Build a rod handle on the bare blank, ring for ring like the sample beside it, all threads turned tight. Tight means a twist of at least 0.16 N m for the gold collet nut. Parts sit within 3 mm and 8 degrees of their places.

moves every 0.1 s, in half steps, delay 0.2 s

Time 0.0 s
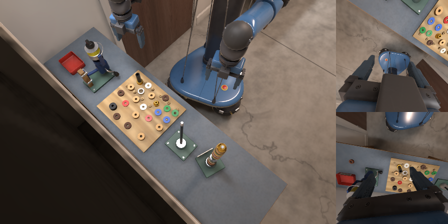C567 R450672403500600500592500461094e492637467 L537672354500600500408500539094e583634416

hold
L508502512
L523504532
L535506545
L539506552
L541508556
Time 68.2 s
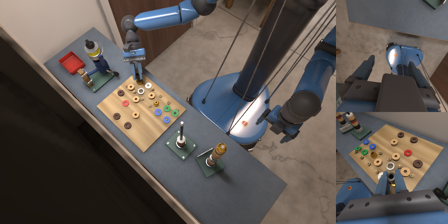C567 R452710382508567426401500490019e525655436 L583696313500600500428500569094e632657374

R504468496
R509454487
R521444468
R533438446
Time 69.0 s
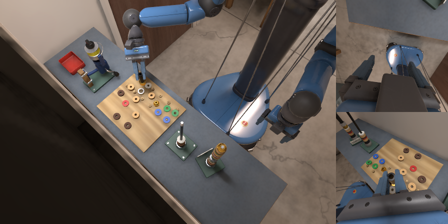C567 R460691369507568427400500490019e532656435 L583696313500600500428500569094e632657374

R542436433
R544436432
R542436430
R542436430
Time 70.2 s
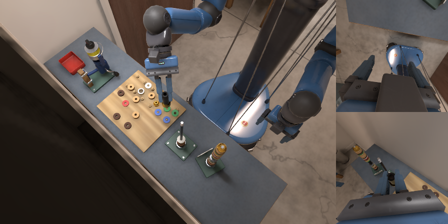C567 R489649323508567426400500490019e528654419 L583696313500600500428500569094e632657374

R542470433
R533494446
R521504468
R508502488
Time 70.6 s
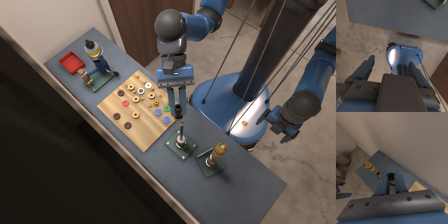C567 R498641308508567426401500490019e526650407 L583696313500600500428500569094e632657374

hold
hold
hold
hold
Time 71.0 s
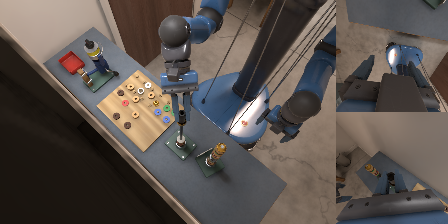C567 R500641305508567426400500490019e527649405 L583696313500600500428500569094e632657374

hold
hold
R501504501
R501508501
R500520500
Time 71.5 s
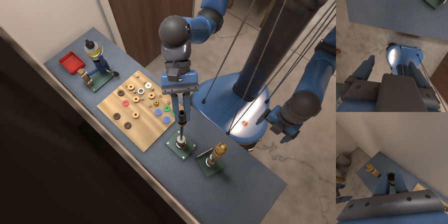C567 R500641305508567426401500490019e527649405 L583696313500600500428500569094e632657374

R500538500
R500568500
R500592500
R499606501
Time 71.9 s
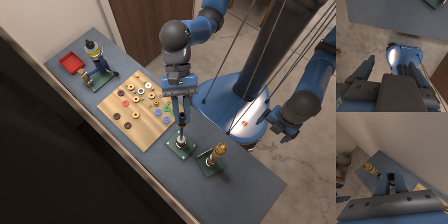C567 R500646305508567426401500490019e528650407 L583696313500600500428500569094e632657374

R499610501
R500610500
R500604500
R499584501
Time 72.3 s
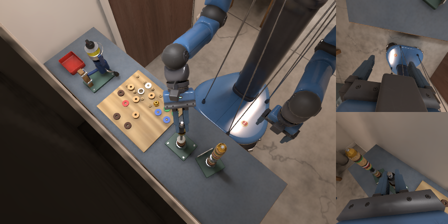C567 R500669305508567426401500490019e533653415 L583696314500600500428500569094e632657374

R499560501
R499530501
hold
hold
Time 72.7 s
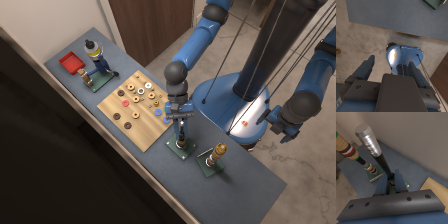C567 R500688305508567426401500490019e534654418 L583696313500600500428500569094e632657374

hold
hold
R500500500500500500521
hold
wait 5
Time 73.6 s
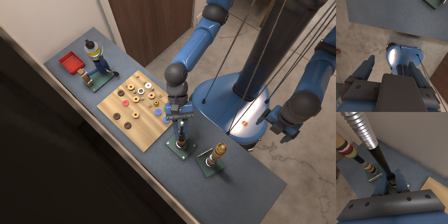C567 R500689305508567426401500490030e535655418 L583696313500600500428500569094e632657374

hold
R499498516
R496496540
R486496563500504500500
R472500581500510500500
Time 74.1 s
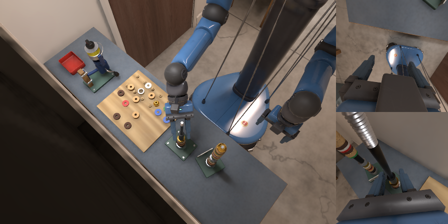C567 R500689306508567426401500490040e535655419 L583696313500600500428500569094e632657374

R456504587500518500500
R441510582500526500500
R431514575500532500500
R430516574500534500500
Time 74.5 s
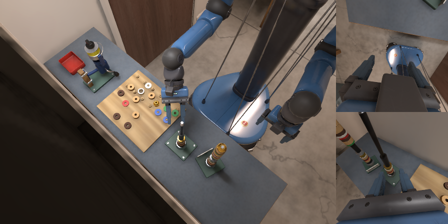C567 R494689323502567426400500498040e540657431 L583696314500600500428500569094e632657374

R430514577500532500500
R430514577500532500500
R430514577501534501500
R430514580501534501500
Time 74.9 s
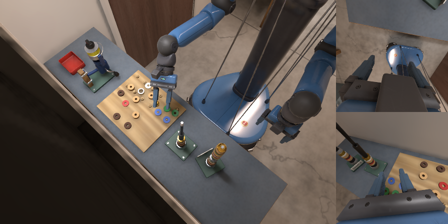C567 R479692340484567427402501522040e545658438 L583696313500600500428500569094e632657374

R430514580500532500500
R430516577500532500500
R438532568501530501500
R453556552501522501500
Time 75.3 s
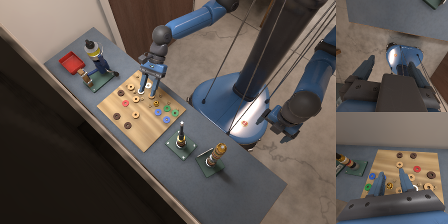C567 R463695357467567433411501545040e549658441 L583696313500600500428500569094e632657374

R472566531501514501500
R488560513
R497540503
R500518500
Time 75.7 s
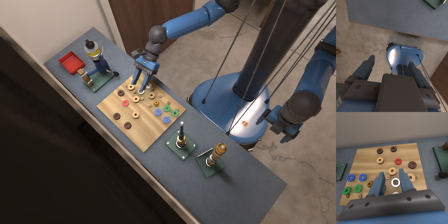C567 R453706369456567440419500559040e549658441 L583696313500600500428500569094e632657374

hold
hold
hold
hold
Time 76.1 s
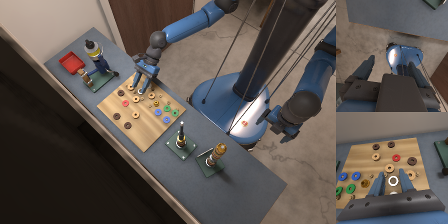C567 R452711369455567440420500560040e549658440 L583696313500600500428500569094e632657374

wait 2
R501514499
R501528499
R501532499
R500528500
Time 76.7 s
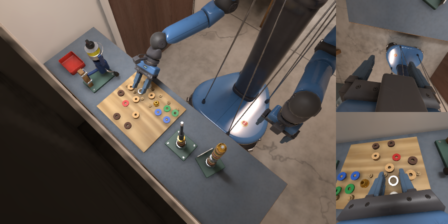C567 R453713369456567440420500560040e548658440 L583696313500600500428500569094e632657374

R501516501
hold
hold
hold
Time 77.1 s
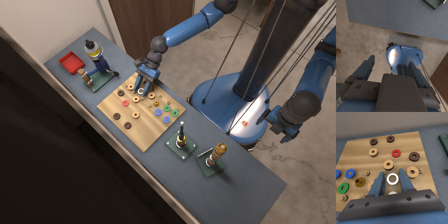C567 R453718369456567440420500560040e547658440 L583696313500600500428500569094e632657374

hold
R500500500500500500484
hold
hold
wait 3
